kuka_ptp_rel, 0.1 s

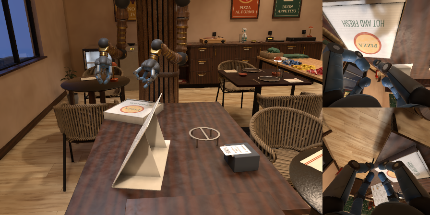R joints -28 -21 30 132 14 -86 -75, 500 -273 198, 44 8 -89, 13 98 16, 24, tips 0 -22 179, 22 0 178, 0 22 179, -22 0 179. L joints -8 -4 -9 119 5 -88 -41, 582 60 198, 41 -22 -88, -43 81 -40, 15, tips 0 0 179, 34 0 132, 0 -34 132, -34 0 132. Torso joints 578. Base. Camera 2166 497 624, -92 -19 -33, -20 98 -2

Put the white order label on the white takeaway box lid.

R: GRIP(24.5)
L: GRIP(16.0)
L: SET_thumb({thumb_x 0.0, thumb_y 2.5, thumb_z 0.8})
L: SET_index({index_x 0.7, index_y -0.2, index_z 1.9})
L: SET_middle({middle_x 0.0, middle_y -0.5, middle_z 2.5})
L: SET_ring({ring_x -0.5, ring_y 0.0, ring_z 2.5})
